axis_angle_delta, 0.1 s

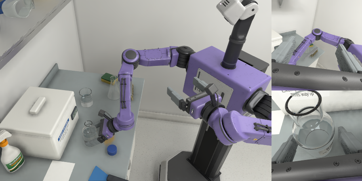R 659 -253 48, 66 -50 -56, -60 -80 0, 94. L 442 72 479, -17 -98 -7, -98 17 5, 94. Camera 923 433 958, -47 -60 -65, -80 60 3

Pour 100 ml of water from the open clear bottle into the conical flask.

right position: 0.3 -0.2 -0.3; rotation: 0.41 -0.39 0.82 0.2
left position: 0.0 0.0 0.0
